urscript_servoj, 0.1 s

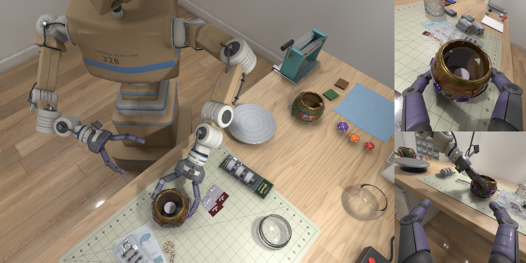R joints 64 8 -38 83 -49 -10 130, 546 91 71, 33 92 -19, 94 -30 18, 118, tips 0 -68 146, 0 67 147. L joints -56 145 45 77 -8 7 -134, 698 243 51, 73 -43 -54, -32 -90 28, 105, tips 0 63 146, 0 -58 147. Torso joints 241. Camera 936 324 836, -54 -2 -84, -3 100 0
servoj([1.1106, 0.1442, -0.6612, 1.4460, -0.8505, -0.1683, 2.2686]) # right
rq_move(16) # right
set_thumb([0.000, -0.068, 0.146]) # right
set_index([0.000, 0.067, 0.147]) # right
servoj([-0.9772, 2.5276, 0.7779, 1.3380, -0.1322, 0.1210, -2.3307]) # left
rq_move(42) # left
set_thumb([0.000, 0.063, 0.146]) # left
set_index([0.000, -0.058, 0.147]) # left
set_torso([0.241])

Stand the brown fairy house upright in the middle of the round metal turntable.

servoj([1.0429, 0.0946, -0.6622, 1.4245, -0.7399, -0.1965, 2.2289]) # right
servoj([-0.9576, 2.4892, 0.7586, 1.3781, -0.0915, 0.2035, -2.3916]) # left
rq_move(72) # left
set_thumb([0.000, 0.046, 0.148]) # left
set_index([0.000, -0.030, 0.147]) # left
